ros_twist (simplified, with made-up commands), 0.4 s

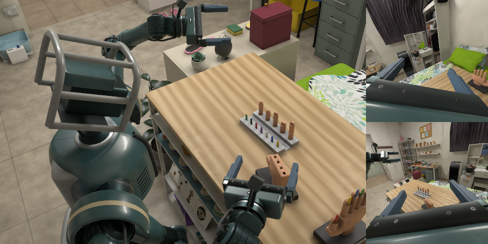R 412 -195 1241, 50 86 -7, 86 -49 13, 110. L 434 327 1306, 99 -10 -7, -12 -90 -42, 110. Base. Camera 225 -736 1878, 3 75 -66, 99 -12 -10

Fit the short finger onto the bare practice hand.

right_twist: {linear: {x: 0.000, y: 0.000, z: 0.000}, angular: {x: 0.00, y: 0.00, z: 0.00}}
right_gripper: {position: 0.110}
left_twist: {linear: {x: 0.000, y: 0.000, z: 0.000}, angular: {x: 0.00, y: 0.00, z: 0.00}}
left_gripper: {position: 0.110}
cmd_vel: {linear: {x: 0.053, y: 0.076}, angular: {z: -0.116}}
